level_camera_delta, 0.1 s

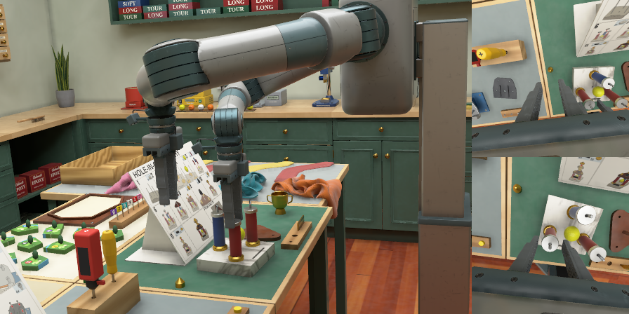R -35 497 1463, 0 100 0, 33 0 94, 52. L -190 405 1392, 0 100 0, 33 0 94, 36. Base. Camera 642, -1 22 98, 100 6 0

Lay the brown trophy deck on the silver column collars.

R500499500 L500500500500500500494 B500500500
